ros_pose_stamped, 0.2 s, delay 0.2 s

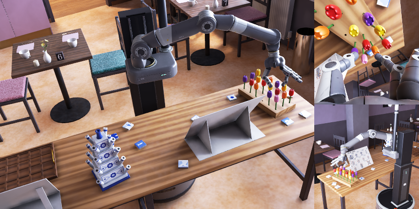R 289 744 183, 29 7 -95, 43 88 20, 46, tips 0 -36 176, 30 125 157, 0 34 178, -30 125 157. Base. Camera 1730 -144 1296, -79 9 -60, 19 98 -10
pose: {position: {x: 0.2891, y: 0.7437, z: 0.1828}, orientation: {x: 0.234, y: 0.960, z: 0.072, w: 0.134}}
gripper: {position: 0.0460}
thumb: {thumb_x: 0.0000, thumb_y: -0.0357, thumb_z: 0.1757}
index: {index_x: 0.0303, index_y: 0.1249, index_z: 0.1569}
middle: {middle_x: 0.0000, middle_y: 0.0336, middle_z: 0.1779}
ring: {ring_x: -0.0303, ring_y: 0.1250, ring_z: 0.1565}
base: {forward: 0.0000, left: 0.0000, turn_left: 0.000}

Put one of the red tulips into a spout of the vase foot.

pose: {position: {x: 0.2870, y: 0.7508, z: 0.1717}, orientation: {x: 0.230, y: 0.961, z: 0.078, w: 0.135}}
gripper: {position: 0.0461}
thumb: {thumb_x: 0.0000, thumb_y: -0.0361, thumb_z: 0.1758}
index: {index_x: 0.0303, index_y: 0.1249, index_z: 0.1570}
middle: {middle_x: 0.0000, middle_y: 0.0340, middle_z: 0.1783}
ring: {ring_x: -0.0303, ring_y: 0.1251, ring_z: 0.1565}
